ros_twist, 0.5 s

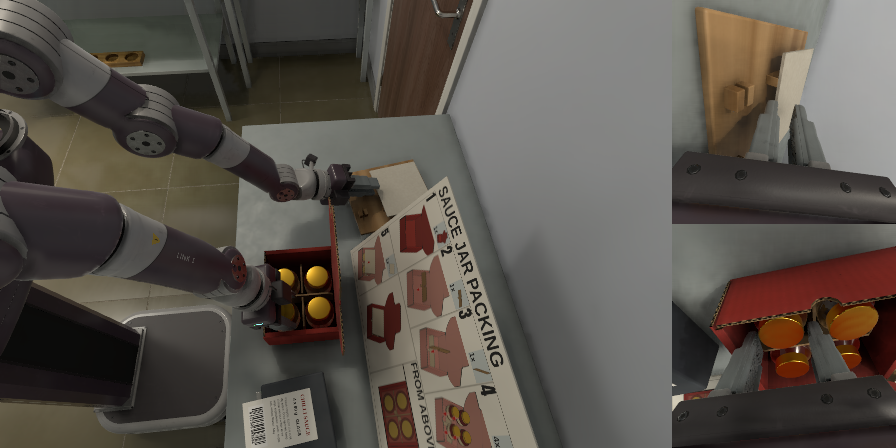R 489 -36 68, 32 -1 -95, 1 100 0, 50. L 696 253 41, 91 15 -39, 38 6 92, 16. Base. Camera 560 -226 734, 5 48 -87, 100 -9 1

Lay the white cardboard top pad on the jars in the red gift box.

right_twist: {linear: {x: 0.000, y: 0.000, z: 0.000}, angular: {x: 0.00, y: 0.00, z: 0.00}}
right_gripper: {position: 0.050}
left_twist: {linear: {x: 0.007, y: -0.003, z: -0.014}, angular: {x: 0.00, y: 0.00, z: 0.00}}
left_gripper: {position: 0.016}
cmd_vel: {linear: {x: 0.000, y: 0.000}, angular: {z: 0.000}}
